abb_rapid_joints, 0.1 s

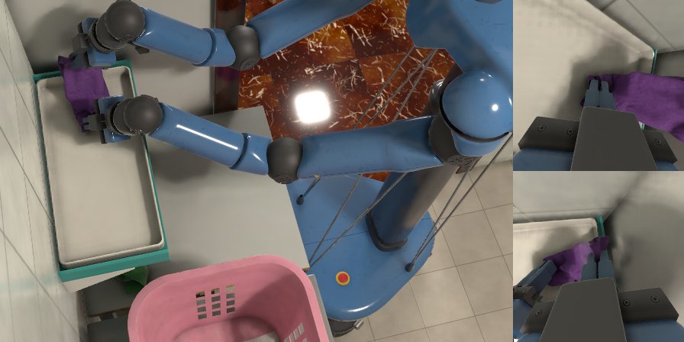R joints -9 61 75 -22 -106 -8, 766 -187 1269, 50 -28 -82, 0 -95 32, 7. L joints -19 54 65 16 -79 30, 766 -90 1165, 50 -46 -74, -1 -85 52, 4. Torso joints 729. Base. Camera 680 728 2514, -16 -41 -90, -97 24 6
T_ROB_R: MoveAbsJ [-9.0,61.2,74.9,-21.6,-106.4,-7.7], vmax, fine, tool0;
T_ROB_R: g_MoveTo 6.8;
T_ROB_L: MoveAbsJ [-19.5,53.7,65.3,15.7,-79.2,30.4], vmax, fine, tool0;
T_ROB_L: g_MoveTo 4.0;
Set_torso [728.6];
Set_base [0.0,0.0,0.0];

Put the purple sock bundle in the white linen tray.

T_ROB_R: MoveAbsJ [-9.3,58.3,75.8,-22.3,-104.3,-7.3], vmax, fine, tool0;
T_ROB_R: g_MoveTo 5.4;
T_ROB_L: MoveAbsJ [-19.4,53.5,65.6,16.0,-79.2,30.8], vmax, fine, tool0;
T_ROB_L: g_MoveTo 2.5;
